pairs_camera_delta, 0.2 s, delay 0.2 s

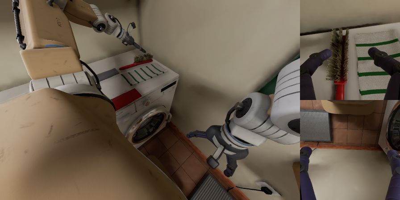R 195 180 346, 0 65 76, -61 -60 51, 126, tips 0 -74 146, 0 74 147. L -60 -348 681, 62 12 77, 53 66 -53, 62, tips 0 39 146, 0 -39 147. Camera 427, 0 -65 -76

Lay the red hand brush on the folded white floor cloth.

R: position x=+0 y=+0 z=+0 rotation rx=-0.1 ry=+0.0 rz=+0.0 | L: position x=-14 y=-3 z=+41 rotation rx=-2.1 ry=-0.6 rz=+2.4 grip=-1 thumb thumb_x=+0 thumb_y=+0 thumb_z=+0 index index_x=+0 index_y=+0 index_z=+0
